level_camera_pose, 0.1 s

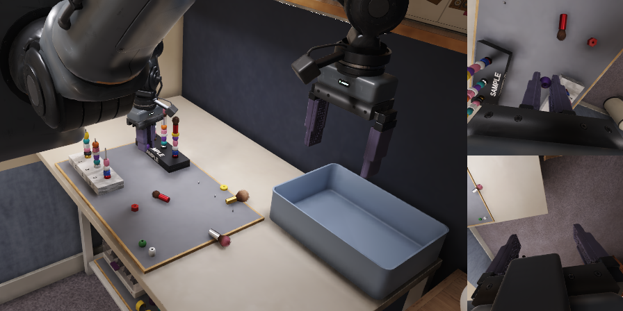R 176 306 573, 0 100 0, 63 0 -78, 94. L -204 643 1163, 1 100 1, -60 1 -80, 19. Base. Camera 792, 4 49 87, 100 -7 0
R544577393500600500563500422094 L449661541501600501440501420019 B500500500

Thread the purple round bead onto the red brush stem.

L437657538500600500450500414015
